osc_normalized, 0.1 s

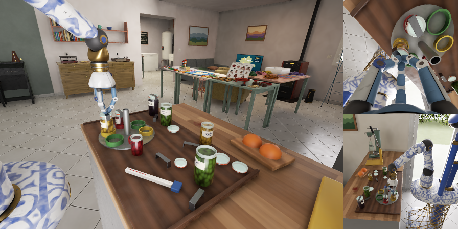R 401 224 123, 0 1 -100, 44 -90 0, 0, tips 0 -6 147, 7 5 148, -7 5 147. Base. Camera 244 -432 366, 54 75 -38, 81 -58 3

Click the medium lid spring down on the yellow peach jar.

[0.003, 0.001, -0.003, 0.000, 0.000, 0.000, 1.00, 0.000, 0.000, 0.000, 0.000, 0.000, 0.000, 0.000, 0.000, 0.000, 0.000, 0.000, 0.000]
